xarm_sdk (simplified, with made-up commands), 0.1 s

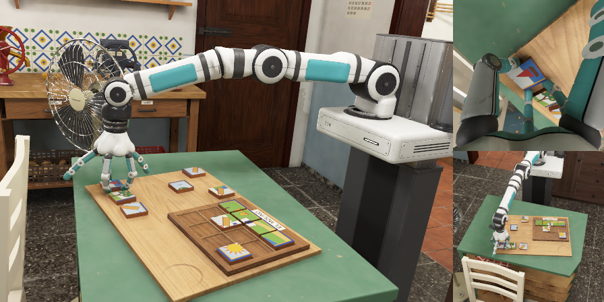R 813 -143 29, 6 1 -100, -9 100 1, 57, tips 0 -38 148, 112 -36 129, 21 29 148, -21 30 147, -112 -36 129. Base. Camera 1036 915 500, -45 -83 -32, -89 45 8
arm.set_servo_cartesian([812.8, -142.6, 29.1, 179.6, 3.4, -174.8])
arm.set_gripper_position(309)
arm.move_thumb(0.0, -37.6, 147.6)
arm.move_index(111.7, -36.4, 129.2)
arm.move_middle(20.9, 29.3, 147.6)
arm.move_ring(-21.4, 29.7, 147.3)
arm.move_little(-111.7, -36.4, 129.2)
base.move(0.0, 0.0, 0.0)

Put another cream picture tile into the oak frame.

arm.set_servo_cartesian([813.4, -143.2, 27.5, 179.8, 3.5, -174.9])
arm.set_gripper_position(221)
arm.move_thumb(0.0, -29.5, 145.1)
arm.move_index(111.6, -36.5, 129.2)
arm.move_middle(15.4, 19.8, 146.1)
arm.move_ring(-18.0, 24.3, 145.3)
arm.move_little(-111.6, -36.5, 129.2)
